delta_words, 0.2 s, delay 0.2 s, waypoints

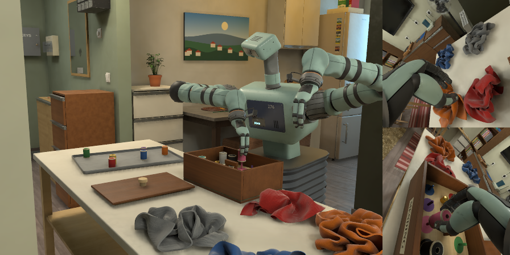R 188 325 1343, 0 100 0, 8 0 -100, 21, tips 13 23 104, 18 55 105, 3 57 105. L 315 180 1098, 0 100 0, 49 0 87, 21, tips 12 -23 104, 18 -56 105, 3 -56 105. Base. Camera 442, 0 17 98, 100 0 0

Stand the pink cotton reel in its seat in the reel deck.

R down 14 away 1 close 14t500513496i500491497m500495498 L right 0 open 1t499500500 B500500500
